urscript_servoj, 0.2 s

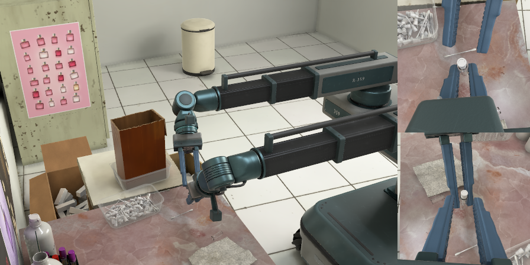R joints 3 125 150 52 -79 -82, 781 -26 637, 23 76 -60, 96 -29 0, 26. L joints -1 148 187 40 -89 -89, 788 4 598, 1 -64 -76, -100 -1 0, 12. Torso joints 292. Camera 1178 987 1413, -33 -80 -50, -92 39 -2
servoj([0.0552, 0.125, 0.150, 0.9100, -1.3796, -1.4293]) # right
rq_move(174) # right
servoj([-0.0166, 0.148, 0.187, 0.7001, -1.5510, -1.5533]) # left
rq_move(216) # left
set_torso([0.292])

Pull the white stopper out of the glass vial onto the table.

servoj([0.0333, 0.127, 0.152, 0.8941, -1.3658, -1.4141]) # right
rq_move(255) # left
